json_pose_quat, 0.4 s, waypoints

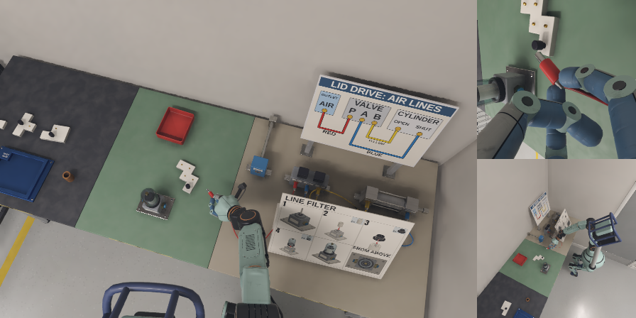R 474 263 116, 38 63 -67, -44 -51 -74, 17, tips 0 29 101, 10 5 145, -8 4 144. Base. Camera 134 66 1408, 37 11 -92, 28 -96 0
{"arm": {"position": [0.474, 0.263, 0.116], "rotation": [0.395, -0.866, 0.294, -0.086], "gripper": 0.017, "thumb": [0.000, 0.029, 0.101], "index": [0.010, 0.005, 0.145], "middle": [-0.008, 0.004, 0.144]}, "base": [0.000, 0.000, 0.000]}

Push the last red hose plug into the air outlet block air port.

{"arm": {"position": [0.514, 0.225, 0.103], "rotation": [0.335, -0.820, 0.425, -0.187], "gripper": 0.016, "thumb": [0.000, 0.029, 0.102], "index": [-0.008, 0.003, 0.134], "middle": [0.010, 0.003, 0.133]}}
